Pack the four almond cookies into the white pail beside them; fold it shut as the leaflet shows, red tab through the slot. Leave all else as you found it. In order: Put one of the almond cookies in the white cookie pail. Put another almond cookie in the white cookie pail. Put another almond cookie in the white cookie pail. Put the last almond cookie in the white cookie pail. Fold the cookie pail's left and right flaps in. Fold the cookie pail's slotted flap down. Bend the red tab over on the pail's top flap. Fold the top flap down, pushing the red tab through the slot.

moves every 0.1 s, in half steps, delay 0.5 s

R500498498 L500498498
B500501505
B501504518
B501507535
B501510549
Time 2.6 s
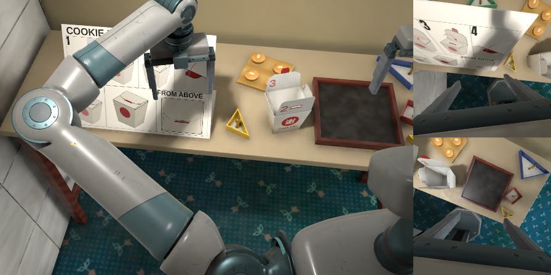C556 R610678407500600500599500513128e690625380 L479694417500600500599500513128e423640354

B501512559
B502514565
B502514565
B501512559
B501509548
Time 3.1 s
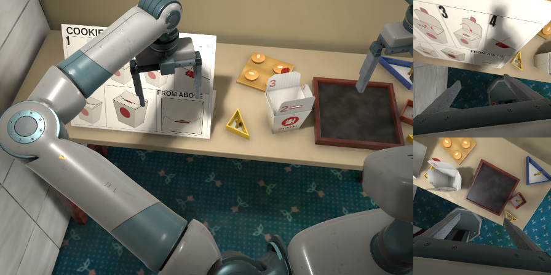C556 R599678410500600500598500520128e683625387 L468693411500600500598501520128e418640347

B501506533
B500503516
hold
hold
hold
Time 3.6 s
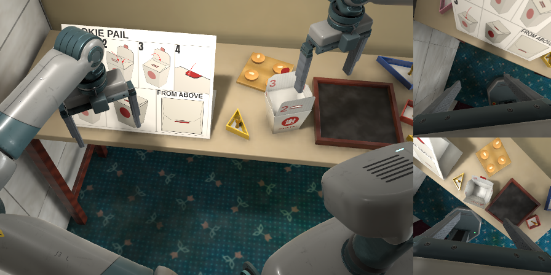C556 R562678413501600500591500542128e649624410 L433694384500600500591500542128e401640310

hold
R497508512500500500460
R496518529500502500460
R493530556500502500460
R488538580500502500470
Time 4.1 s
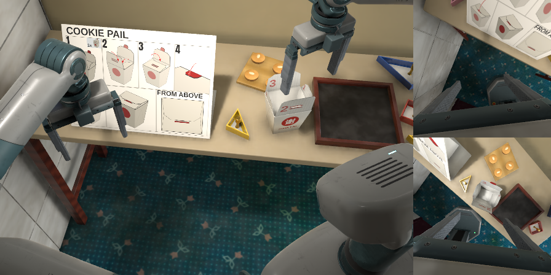C556 R556678413500600500589500546128e640624414 L429693378500600500589500546128e398640300

R483540602500504500500e476532524
R481534616e468526523
R479526624502504501500e462522522
R479522626e454522523
R480534623504504502500e454526525
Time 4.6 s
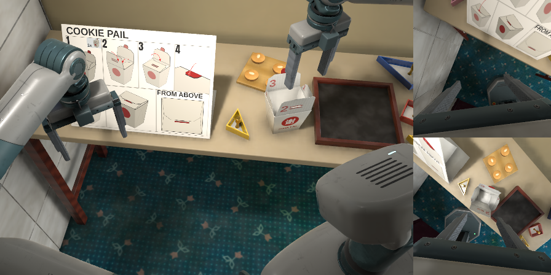C556 R555681419500600500589500545088e639627416 L429694378500600500589500546128e398640300

R482552614
R484576600504504500500
R487596584
R490612566502502501500
R493620550502502501500e479558521
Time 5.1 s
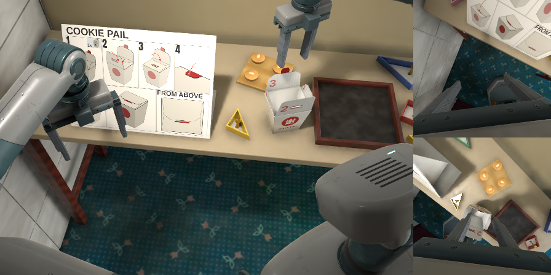C556 R551688443500600499590500543063e633632420 L429694378500600500589500546128e398640300

R496620533
R497614521
R500594511
R500568504
R499540502
